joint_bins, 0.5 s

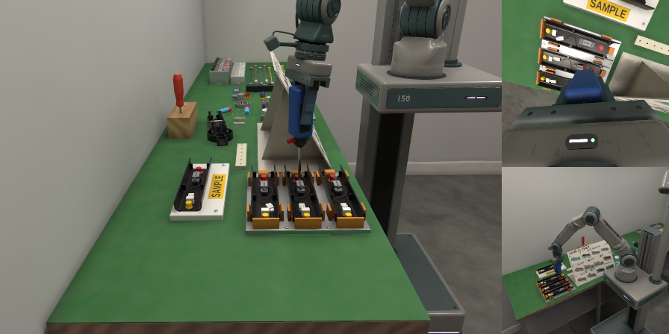R joints 38 35 -8 105 3 33 22, 432 -381 188, 5 -13 -99, -93 -36 0, 42. Torso joints 611. Base. Camera 1287 -481 446, -91 -1 -40, 0 100 -1

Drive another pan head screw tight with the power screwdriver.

117 129 122 114 129 142 146 74 128 128 128 128
